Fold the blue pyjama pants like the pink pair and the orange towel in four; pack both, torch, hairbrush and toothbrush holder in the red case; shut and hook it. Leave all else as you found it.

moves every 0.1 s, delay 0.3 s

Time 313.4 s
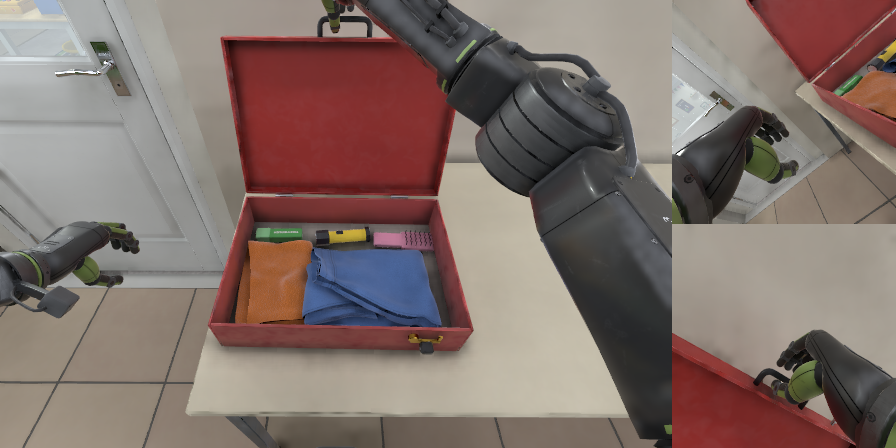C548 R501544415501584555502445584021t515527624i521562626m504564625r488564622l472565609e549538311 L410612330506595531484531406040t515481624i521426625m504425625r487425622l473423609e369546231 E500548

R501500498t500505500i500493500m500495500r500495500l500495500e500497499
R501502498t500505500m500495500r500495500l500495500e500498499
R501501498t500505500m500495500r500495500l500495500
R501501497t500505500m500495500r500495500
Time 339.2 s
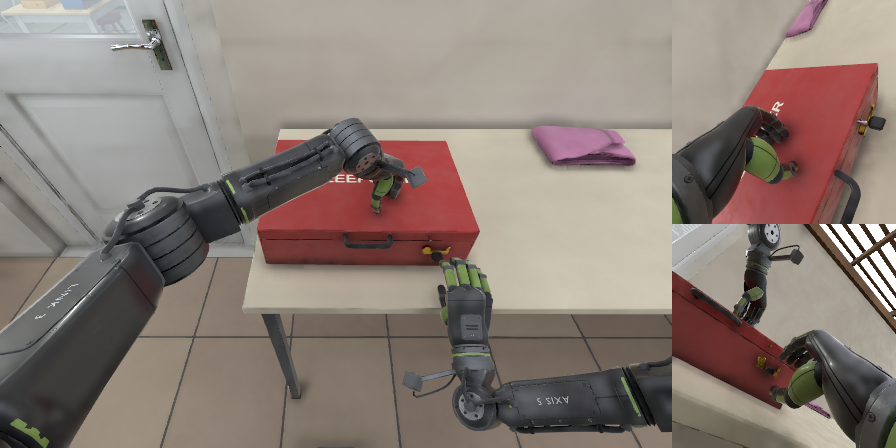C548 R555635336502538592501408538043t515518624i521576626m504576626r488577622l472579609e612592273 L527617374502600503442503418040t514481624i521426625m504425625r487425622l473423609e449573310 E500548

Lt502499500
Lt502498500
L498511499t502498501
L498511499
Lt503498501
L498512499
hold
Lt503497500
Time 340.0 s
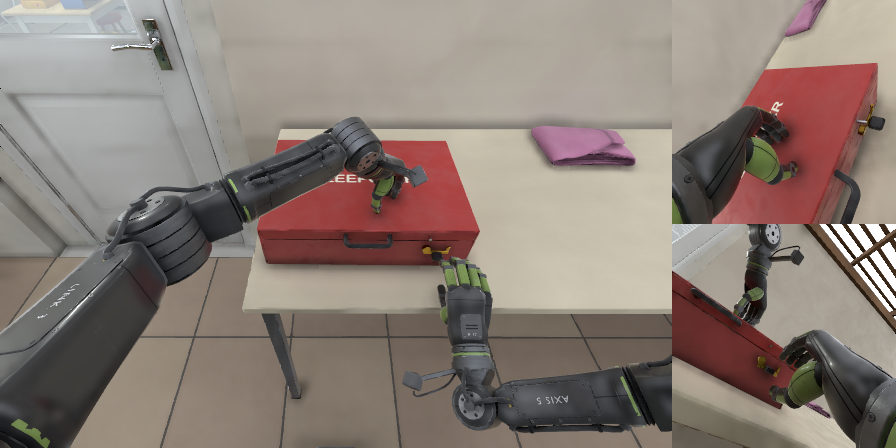C548 R555635336502538592501408538043t515518624i521576626m504576626r488577622l472579609e612592273 L527617375501600502442502419041t514482624i521426625m504425625r487425622l473423609e450573310 E500548

L498511499
hold
Lt503497501
Lt503497501
hold
Lt504497500
R499500502501500500500t500502500i500499500m500499500r500494500l500494500
R499501505502500500500t500508499i500496499m500497499 Lt504496500
R498502509504500500500t500502500i500499500m500499500
R498502512505500500500t500507499i500496499m500497499
R498502514505500500500t500501500i500497500m500496500
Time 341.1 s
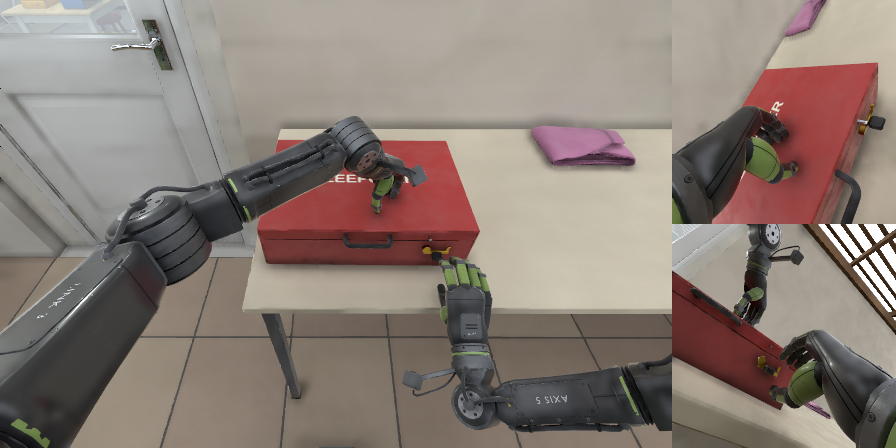C548 R555635337502537593500407537042t515519624i521575625m504576626r488574622l472576609e612592273 L527617375501600502442502419040t515481625i521426625m504425625r487425622l473423609e450573310 E500548

R499502515505500500500t500504500i500498500m500499500
R499502514504500500500t500499501i500499501m500498501
R500501513503500500500t500504500i500499500m500499500
R500500510502501500500t500498500i500499500
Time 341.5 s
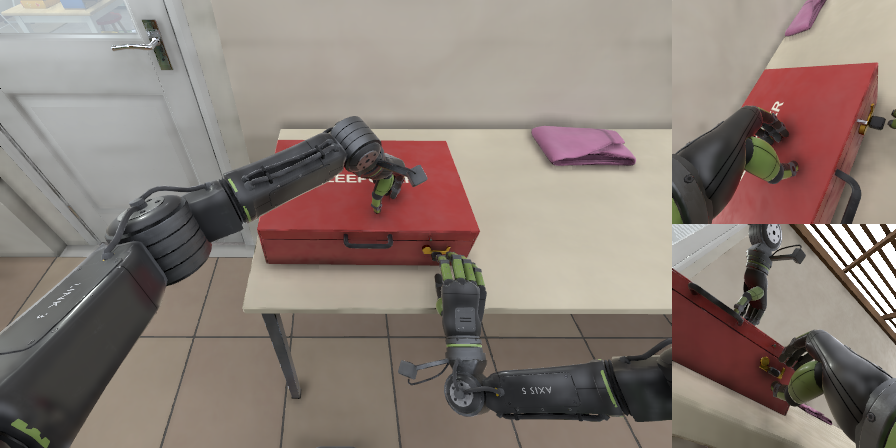C548 R555636341502531595501405531033t515524624i521571625m504572625r488571622l472573609e609594275 L527617375501600502442502419040t515481625i521426625m504425625r487425622l473423609e450573310 E500548

R500499507
R499499504501500500500 Lt503495500
Rt500499500
R500500501
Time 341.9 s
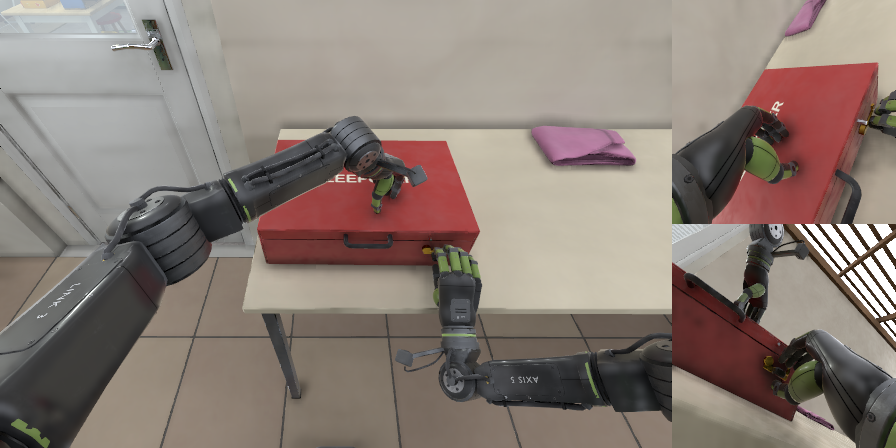C548 R555637347503526596501403526030t515525624i521570625m504571625r488571622l472573609e605596276 L527617375501600502442502419040t515481625i521426625m504425625r487425622l473423609e450573310 E500548

hold
hold
hold
hold
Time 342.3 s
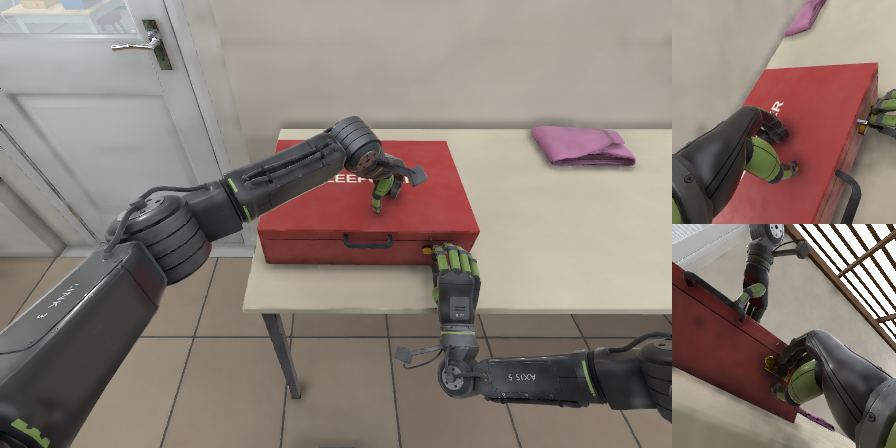C548 R555637348502525597501403525032t515523624i521570625m504571625r488571622l472573609e605596277 L527617375501600502442502419040t515481625i521426625m504425625r487425622l473423609e450573310 E500548

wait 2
Rt500505500i500496500m500495500r500494500l500495500
hold
Ri500496500m500495500r500494500l500495500 Lt503494499
Rt500504500i500496500m500495500r500494500l500494500
Rt500504500i500496500m500495500r500494500l500494500
Rt500504500i500495500m500495500r500494500l500494500
Rt500504500i500495500m500495500r500494500l500494500
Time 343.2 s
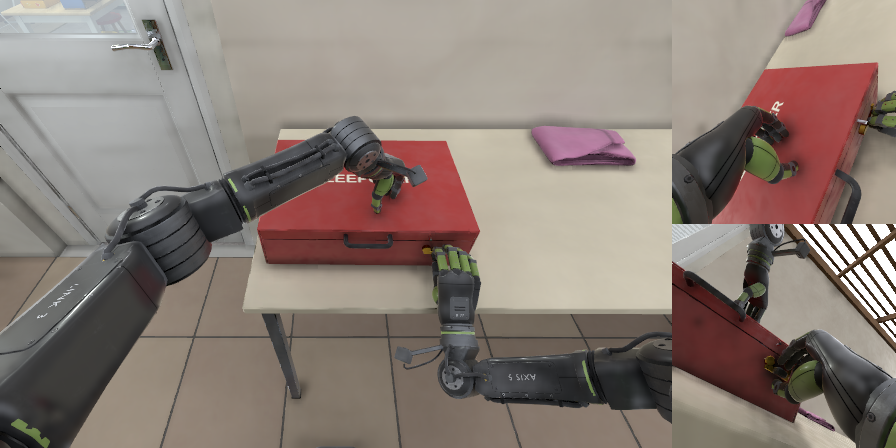C548 R555637348502525597501403525023t515528624i521566625m504566625r488565622l472568609e605596277 L527617375501600502442502419040t515481624i521426625m504425625r487425622l473423609e450573310 E500548

Rt500504500i500495500m500495500r500494500l500494500 Lt503494500
Rt500504500i500495500m501500500r500494500l500494500
Rt499500500i500499500m500499500r500498499
Rt501509497i500495498m500496498l500499500 Lt503494501
